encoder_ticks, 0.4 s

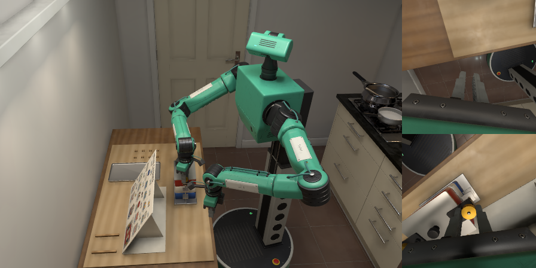R joints 62 4 -81 93 -118 98 120, 486 106 185, 0 0 -100, 58 82 0, 27. L joints 104 77 -121 123 83 -74 13, 439 398 241, 0 0 -100, -55 -83 0, 14. Torso joints 830. Base. Camera 760 1292 1308, -23 -79 -57, -96 27 2
2754,2097,1132,3103,703,3159,3408,27,3236,2930,671,3452,2990,1205,2191,14,830,0,0,2048

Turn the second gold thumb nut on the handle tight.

2694,2080,1197,3102,640,3219,3878,0,3236,2930,671,3452,2990,1206,2190,14,830,0,0,2048
